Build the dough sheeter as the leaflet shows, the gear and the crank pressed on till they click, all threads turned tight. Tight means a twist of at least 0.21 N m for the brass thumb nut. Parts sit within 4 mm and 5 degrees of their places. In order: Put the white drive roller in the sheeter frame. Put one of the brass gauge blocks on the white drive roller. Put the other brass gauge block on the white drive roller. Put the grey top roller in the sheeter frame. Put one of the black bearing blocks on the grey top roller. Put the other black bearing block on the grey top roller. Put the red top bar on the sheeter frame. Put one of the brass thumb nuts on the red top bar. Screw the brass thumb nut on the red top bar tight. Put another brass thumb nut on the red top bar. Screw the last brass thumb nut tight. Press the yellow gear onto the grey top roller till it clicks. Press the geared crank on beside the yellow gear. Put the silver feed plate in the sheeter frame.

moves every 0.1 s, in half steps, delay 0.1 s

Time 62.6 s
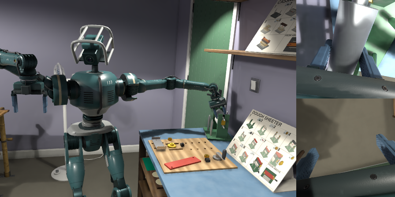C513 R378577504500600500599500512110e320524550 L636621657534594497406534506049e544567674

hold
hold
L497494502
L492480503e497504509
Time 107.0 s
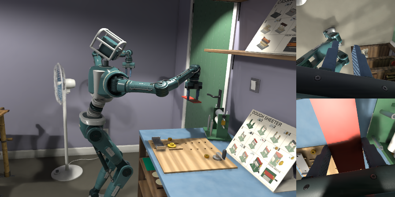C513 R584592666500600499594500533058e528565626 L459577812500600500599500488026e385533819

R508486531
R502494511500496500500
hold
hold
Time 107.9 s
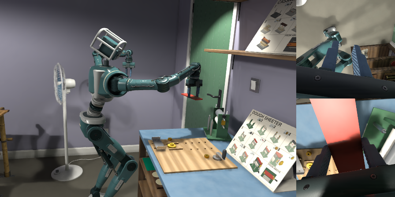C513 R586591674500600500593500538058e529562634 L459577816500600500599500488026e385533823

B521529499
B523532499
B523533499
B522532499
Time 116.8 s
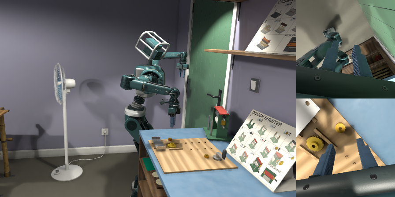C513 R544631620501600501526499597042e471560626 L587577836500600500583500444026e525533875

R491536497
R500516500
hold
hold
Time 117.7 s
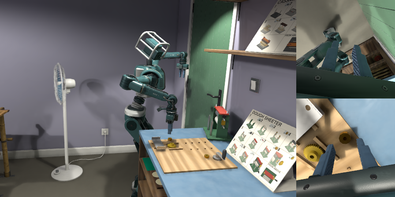C513 R544642619500600501525499597042e474560624 L587577836500600500583500444026e525533875

R502546499
R500530500
R500516500
R500508500
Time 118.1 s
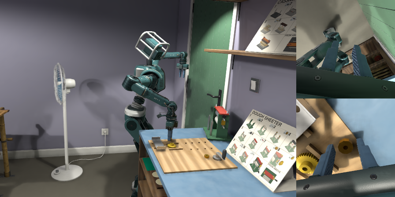C513 R544650618500600501525499597042e477561622 L588577836500600500583500444026e525533875

hold
hold
R500498500500500500471
hold
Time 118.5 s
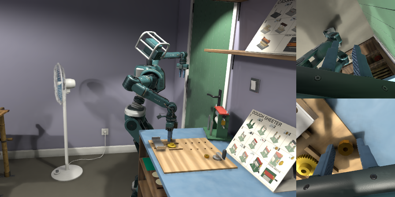C513 R544651618500600501525499597042e478561622 L587577836500600500583500444026e525533875

hold
hold
hold
hold
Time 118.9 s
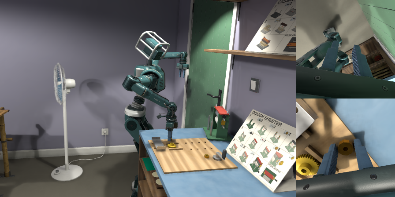C513 R544651618500600501525499597027e477561622 L588577836500600500583500444026e525533875

hold
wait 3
R500484500
R503462501
R513432508499496498500e482502509
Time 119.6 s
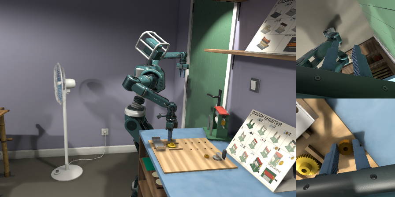C513 R544649618500600501525499597027e476560623 L588577836500600500583500444026e525533875

R526414519500492500500e491506504
R549418532500486500500e520510490
R571434547500478500500e556514476
R587446558500474500500e579516468
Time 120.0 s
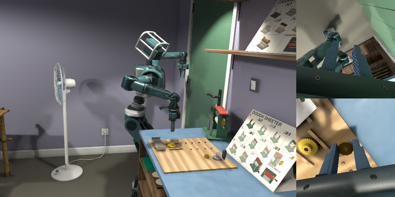C513 R551632623501600501517499599027e479562621 L587577836500600500583500444026e525533875

R590454561500472500500e594524468
R590456561500472500500
R590458561500472500500
R592458562502472499500
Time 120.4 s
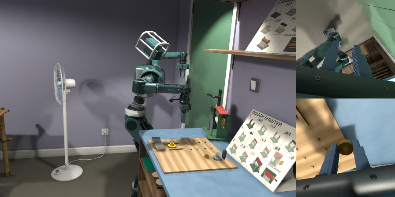C513 R570622636500600501497499600027e500566615 L587577836500600500583500444026e525533875

R591458560501472497500
R590456561501472497500
R590456561500472500500
R590456561500472500500
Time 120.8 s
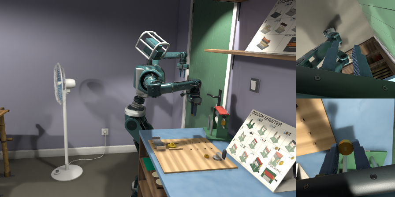C513 R589613649501600501476499597027e525569617 L587577836500600500583500444026e525533875

R590458561499474498500
R590458561499474498500
R590458561500472500500
R590456561502472499500
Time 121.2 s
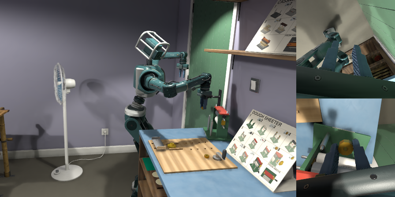C513 R608604662500600501457499590027e548568625 L587577836500600500583500444026e525533875

R589458559501472497500e588474562
R587462558499472498500e578468566
R581470555499474498500e571460569
R554496536499484498500e540476543
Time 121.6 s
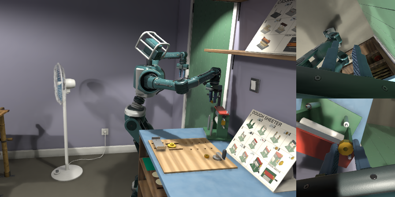C513 R626596675500600502440498580027e565562639 L588577836500600500583500444026e525533875

R523522514
R504524500501498497500
hold
hold
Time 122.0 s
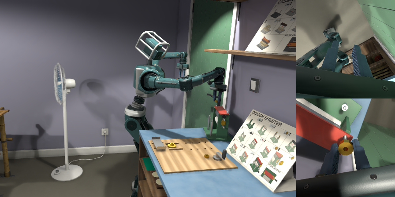C513 R631598678501600502435499576027e567562641 L588577835500600500583500444026e525533875

hold
R500502500
R499504498499500503500
R499508498
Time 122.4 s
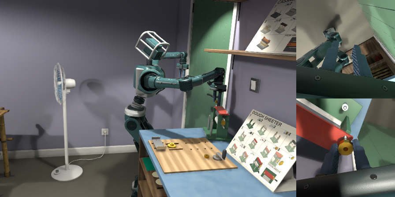C513 R631599678501600502435499576027e567562641 L587577836500600500583500444026e525533875

R500512500498500504500
R500516500
R500518500
R499518498
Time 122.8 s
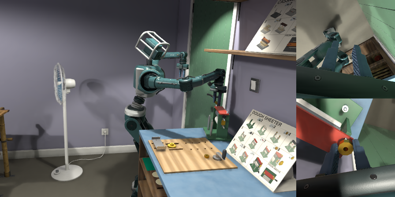C513 R631601678499600501435499576027e568564642 L588577836500600500583500444026e525533875

R500516500
R500512500
hold
R500504500
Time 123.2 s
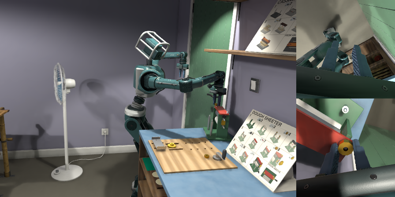C513 R631604678499600501435499576027e567565641 L587577836500600500583500444026e525533875

hold
hold
R500504500500528500500
R500504500500560500500
R500504500500588500500
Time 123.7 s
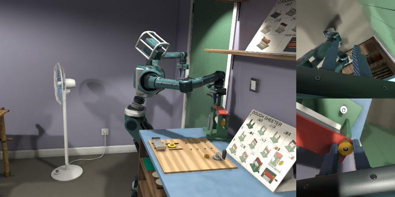C513 R631604678499600501452499588027e567565641 L587577836500600500583500444026e525533875

R500504500499606498500e499496498
R500502500499616498500
R500502500500616500500
R500502500498616501500
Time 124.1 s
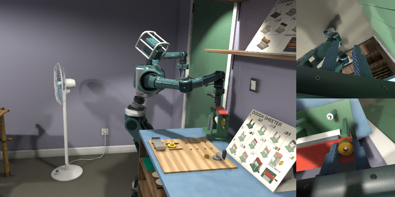C513 R631604678499600501529499596027e567565641 L587577836500600500583500444026e525532875

R500502500498616501500e497496499
R499502498500614500500
R499502498499614498500
R499502498498616501500
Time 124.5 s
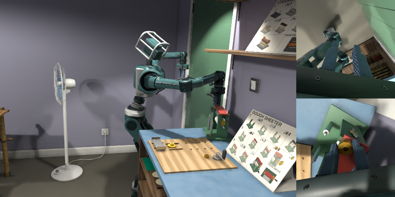C513 R631604678499600501590500543027e567565641 L588578836500600500583500444026e525533875

R499502498500612500500e500498500
R499502498500598500500
R499502498498576501500
R499502498498544501500
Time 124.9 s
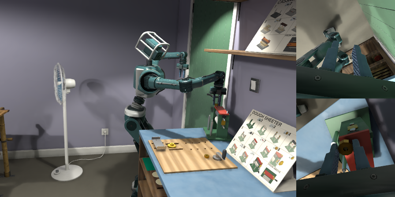C513 R631604678499600501597501475027e567565641 L588577836500600500583500444026e525533875

R499502498500516500500
hold
hold
R499502498498500501510
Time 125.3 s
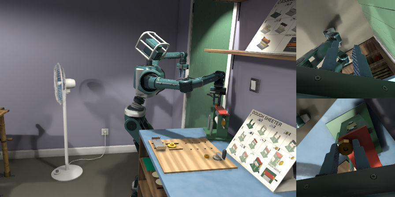C513 R631604678499600501595501468027e567565641 L588577836500600500583500444026e525533875

hold
hold
hold
R498500501502490499500
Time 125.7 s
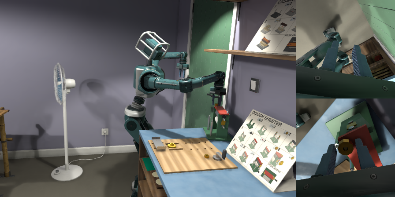C513 R631605678499600500595501468037e567565641 L587577836500600500583500444026e525533875

R500500500502476499500
R500502500500450500500
R500500500500418500500
R500500500500396500500e499496498
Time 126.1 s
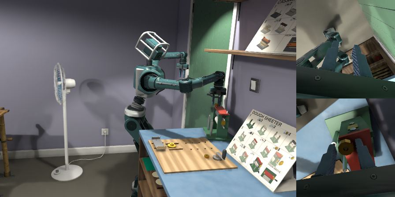C513 R631605678499600501600501503037e567565641 L588577836500600500583500444026e525533875

R500500500500388500500
R500502500501386502500
R500502500501384502500
R500500500500384500500e500496500
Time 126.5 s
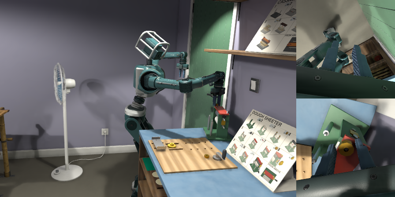C513 R631605678499600501566500575037e567565641 L588578836500600500583500444026e525532875

R500498500500384500500
R500498500500386500500
R500500500500386500500
R500502500500386500500
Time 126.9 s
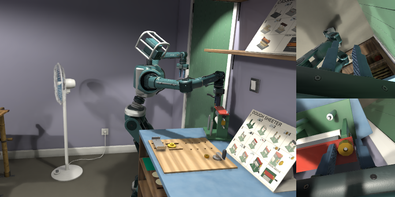C513 R631605678499600501488499599037e567565641 L588577836500600500583500444026e525533875

R499500498501384502500e500496500
R500500500501384502500
R502500499500386500500
R500502500500386500500
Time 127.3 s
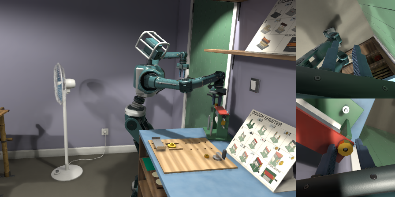C513 R631605678499600501419498558037e567565641 L587577836500600500583500444026e525532875

R500500500500384500500
R500498500500384500500e500494500
R500498500500386500500
R500500500500386500500
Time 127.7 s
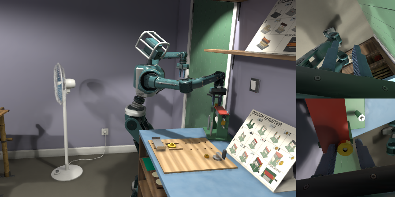C513 R631604678499600501402499479037e567565641 L588577836500600500583500444026e525532876

R500502500500386500500
R500500500500386500500
R500500500501386502500e501496502
R500500500501410502500
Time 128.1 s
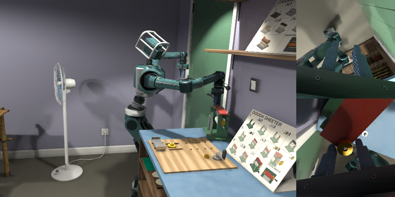C513 R631605678499600501449500414037e567565641 L587578836500600500583500444026e525532875

R500498500500454500500
hold
R500500500
R500502500500502500475
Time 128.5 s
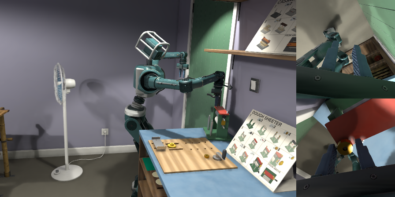C513 R631605678499600500468500405037e567565641 L587577836500600500583500444026e525533875

hold
R500500500500500500500
hold
hold
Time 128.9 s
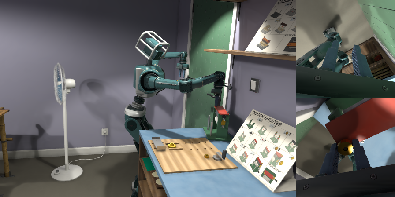C513 R631605678499600500468500405027e567565641 L588577836500600500583500444026e525533875

hold
R500500500500516500500
R500500500500544500500
R500500500500574500500
R499500498500598500500e500496500
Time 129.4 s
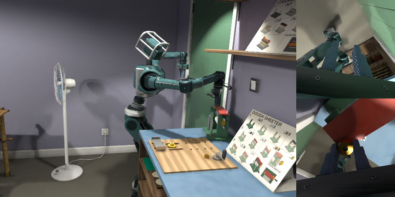C513 R631605678499600501442500419027e567565641 L588577836500600500583500444026e525533875

R499500498499610498500
R499500498499616498500
R499500498500616500500
R499498498500616500500e500498500
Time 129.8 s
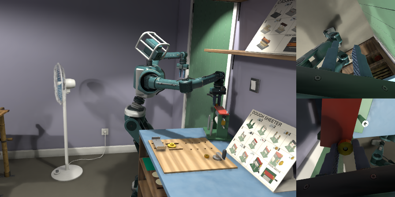C513 R631605678499600501401499487027e567566641 L588577836500600500583500444026e525533875

R499498498500614500500
R499498498500614500500
R498498497498616501500e496496498
R496498498498616501500
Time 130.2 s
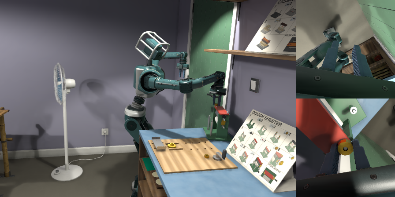C513 R631605678499600501424499565027e567565641 L588577836500600500583500444026e525533875

R496498498498614501500
R497498499500614500500
R498498501499616498500e500496500
R500498500499616498500
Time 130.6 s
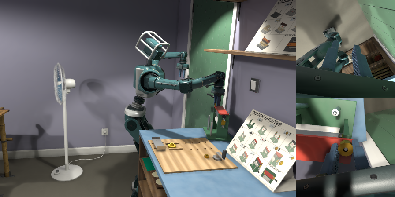C513 R631605678499600501496499600025e567565641 L588578836500600500583500444026e525533875

R500498500499616498500
R499498498497614499500
R499498498497614499500e500494500
R499498498497616499500
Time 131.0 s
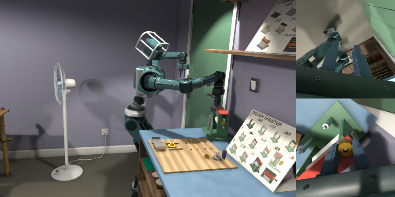C513 R631605678499600501571500570025e567565641 L588577836500600500583500444026e525533875

R499498498497616499500
R499498498498616501500
R499498498498606501500e501496502
R499498498498590501500
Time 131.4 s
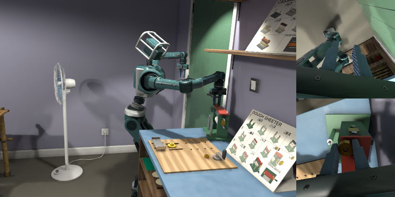C513 R631605678499600501600501496025e567565641 L588577836500600500583500444026e525533875

R499498498498562501500
R499498498498530501500
hold
R499498498498502501500
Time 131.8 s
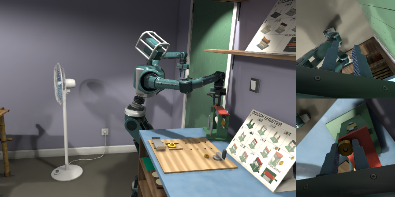C513 R631605678499600501595501468025e567565641 L588577836500600500583500444026e525533875

hold
hold
R499498498498498501511
hold
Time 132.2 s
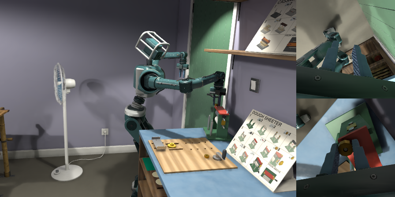C513 R631605678499600501595501468030e567565641 L588577836500600500583500444026e525533875

hold
hold
R498500501500492500500
R498502501500478500500
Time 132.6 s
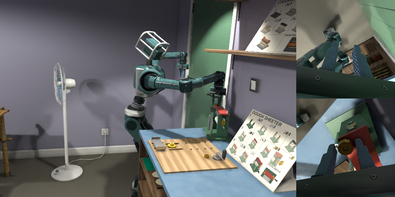C513 R631605678499600501595501470036e567565641 L588577836500600500583500444026e525533875

R500502500500450500500
R500502500500416500500
R500500500500394500500e500494500
R499500498501388502500
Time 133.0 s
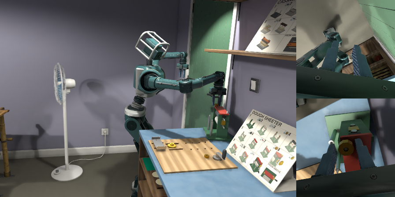C513 R631605678499600501597501523036e567565641 L588578836500600500583500444026e525533875

R500498500501386502500
R500500500500384500500
R500500500500386500500
R500500500500386500500e500496500
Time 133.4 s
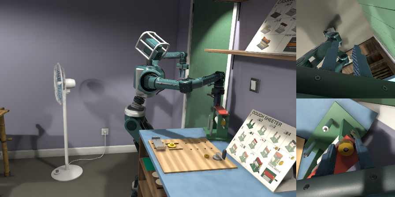C513 R631605678499600501549500587036e567566641 L588577836500600500583500444026e525533875

R500500500501384502500
R500500500501384502500
R500500500500386500500
R500500500500386500500e500498500
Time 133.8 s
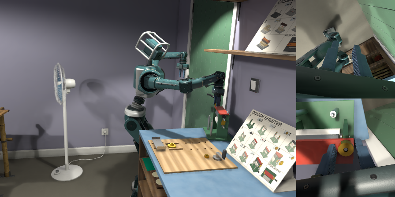C513 R631605678499600501468499595036e567566641 L588577836500600500583500444026e525533875

R500500500500384500500
R500500500500384500500
R500500500500384500500e500496500
R500500500500386500500
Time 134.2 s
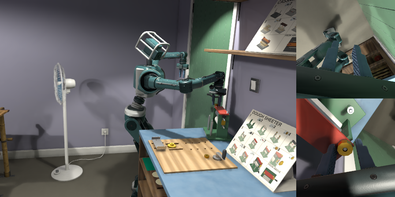C513 R631605678499600501408499540036e567565641 L588578836500600500583500444026e525533875

R500500500500386500500
R500500500501384502500
R500500500501384502500
R500500500500386500500e500496500
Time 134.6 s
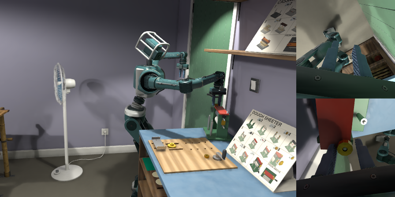C513 R631605678499600501409499459036e567566641 L588577836500600500583500444026e525533875

R500500500500386500500
R500500500500386500500
R500500500500412500500
R500500500500454500500
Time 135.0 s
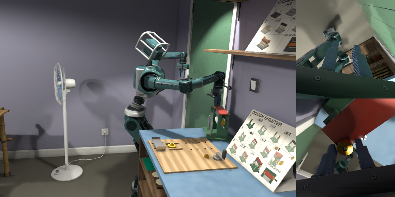C513 R631605678499600500463500407036e567566641 L588577836500600500583500444026e525533875

hold
hold
R500500500500502500476
hold
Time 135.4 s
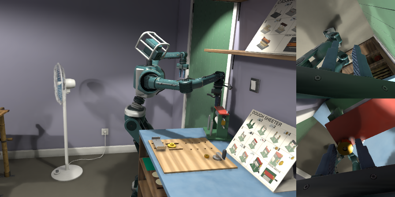C513 R631605678499600501468500405031e567566641 L588577836500600500583500444026e525533875

hold
hold
R500500500500516500500
R500500500500544500500e500494500
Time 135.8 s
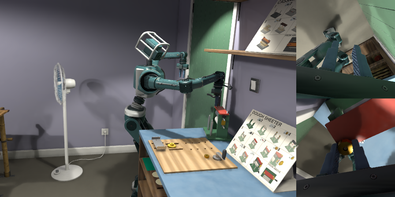C513 R631605678499600501464500407025e567566641 L588577836500600500583500444026e525533875

R500500500500574500500
R499500498500598500500
R499500498500610500500
R499500498499614498500e499496498
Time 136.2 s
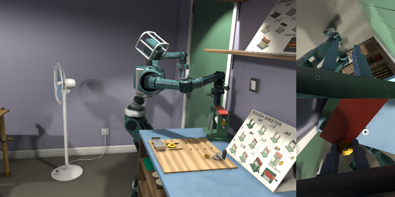C513 R631605678499600501415500447025e567566641 L588578836500600500583500444026e525533875

R499500498497616499500
R499500498498616501500
R499500498500616500500
R499500498497614499500e496496498
